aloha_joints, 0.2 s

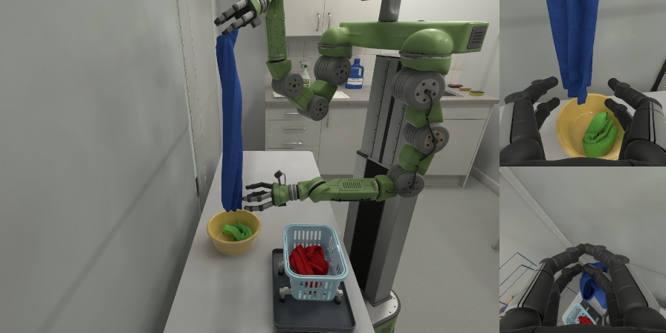R joints -3 32 86 55 69 -130 161, 589 -77 803, 84 41 -34, 25 -87 -43, 0, tips 19 -1 147, 18 7 148, -18 6 148, -18 -8 148. L joints -23 -23 21 94 -154 14 -130, 545 -30 231, 86 -48 -16, -50 -86 -10, 75, tips 18 45 146, 18 -45 147, -18 -45 146, -18 45 147. Torso joints 790. Base. Camera 904 804 821, -36 -82 -45, -91 41 -2
[-0.405, -0.401, 0.362, 1.633, -2.679, 0.245, -2.268, 0.59, 0.018, 0.045, 0.146, 0.018, -0.045, 0.147, -0.018, -0.045, 0.146, -0.018, 0.045, 0.147, -0.056, 0.551, 1.503, 0.960, 1.201, -2.261, 2.808, 0.00, 0.019, -0.001, 0.147, 0.018, 0.007, 0.148, -0.018, 0.006, 0.148, -0.018, -0.008, 0.148, 0.790, 0.000, 0.000, 0.000]

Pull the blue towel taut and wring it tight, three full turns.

[-0.397, -0.308, 0.369, 1.532, -2.711, 0.249, -2.241, 0.59, 0.018, 0.046, 0.146, 0.018, -0.045, 0.147, -0.018, -0.046, 0.146, -0.018, 0.046, 0.147, -0.056, 0.549, 1.506, 0.960, 1.203, -2.263, 2.810, 0.00, 0.019, 0.036, 0.117, 0.018, -0.044, 0.100, -0.018, -0.045, 0.100, -0.018, 0.044, 0.100, 0.790, 0.000, 0.000, 0.000]
